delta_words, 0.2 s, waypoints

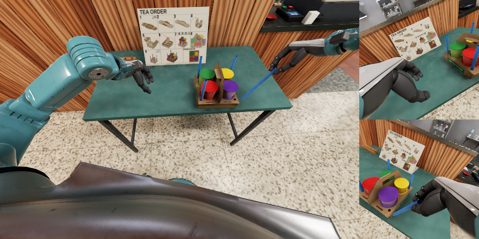R 379 308 412, -36 93 -7, -11 3 99, 6, tips 15 35 125, 24 56 126, 6 55 125. L -121 339 358, 34 94 2, 6 0 -100, 41, tips 15 -18 124, 24 -75 125, 6 -75 125. Base. Camera 532, 0 86 51, 100 0 0

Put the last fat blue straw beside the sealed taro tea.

R left 9 down 3 away 5 tipnear 1 tipleft 1 close 3t500501499i500498500m500499500 L right 0 open 1t500500500i500500500m500499500 B500500500
